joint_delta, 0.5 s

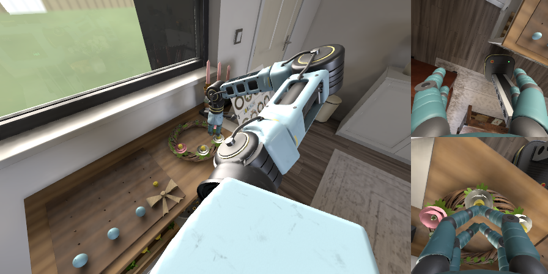R joints 50 123 -77 113 -78 63 70, 238 -560 97, -1 0 -100, -16 99 0, 0, tips 18 -5 130, 19 5 131, -19 5 132, -19 -7 132. L joints 119 81 -92 126 -70 108 -42, 345 306 283, 0 0 -100, 0 -100 0, 112, tips 19 66 131, 19 -66 131, -19 -66 131, -19 66 131. Torso joints 698. Base. Head -67 45. Camera 83 -75 581, 28 -65 -71, -92 -39 0

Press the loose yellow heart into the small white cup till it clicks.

R522521540525512553517526t500482501i500518501m500518500r500484500 L499501499501498498499500 T501 B500500500
